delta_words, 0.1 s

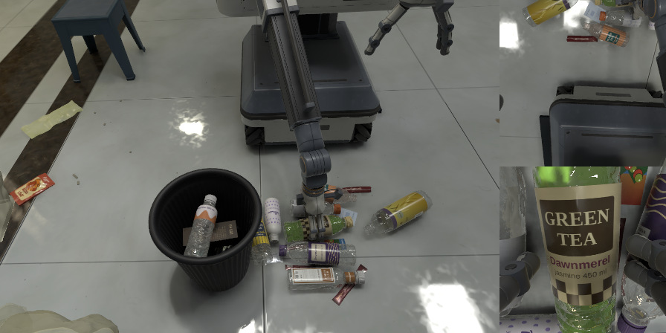R 145 868 525, 4 99 -13, 16 -13 -98, 68, tips 0 -44 146, 12 42 146, -12 42 146. L 310 364 637, 0 100 0, -100 0 0, 126, tips 0 75 145, 12 -74 147, -12 -74 147. Camera 919, -3 75 66, 100 5 0

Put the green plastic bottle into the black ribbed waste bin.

R right 1 down 9 near 1 open 1t500500499i500500500m500500500 L right 0
